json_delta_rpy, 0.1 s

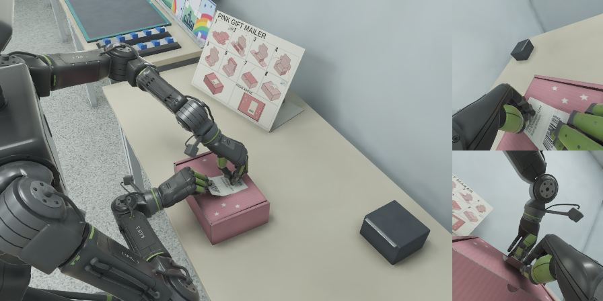R 431 -5 912, 83 0 -55, 55 0 83, 0, tips 16 38 124, 17 50 125, 6 45 63, -10 43 56, -22 42 51. L 506 -2 897, 1 0 -100, -83 55 -1, 0, tips 13 -45 122, 22 -48 125, 3 -49 124, -13 -51 122, -27 -53 109. Base. Camera 146 -746 1733, 31 68 -66, 91 -42 -1

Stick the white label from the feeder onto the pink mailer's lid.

{"right": {"thumb": {"thumb_x": -0.2, "thumb_y": -2.1, "thumb_z": 0.2}, "index": {"index_x": -0.9, "index_y": 2.6, "index_z": 0.9}}, "left": {"thumb": {"thumb_x": 0.3, "thumb_y": 0.6, "thumb_z": -0.9}}}
